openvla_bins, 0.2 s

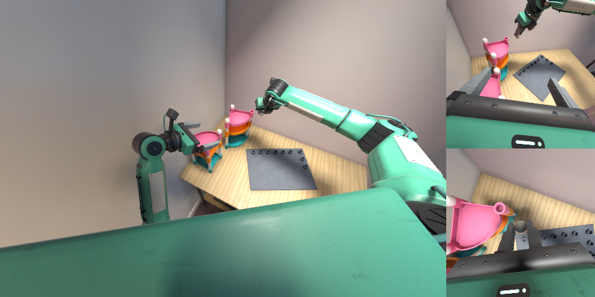R 213 -200 806, -1 15 99, 100 -4 2, 23. L -65 -55 564, 70 -23 68, 63 64 -43, 110. Base. Camera 1651, 0 -56 -83

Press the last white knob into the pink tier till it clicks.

107 114 131 128 123 121 0 128 128 128 128 128 128 255 128 128 128
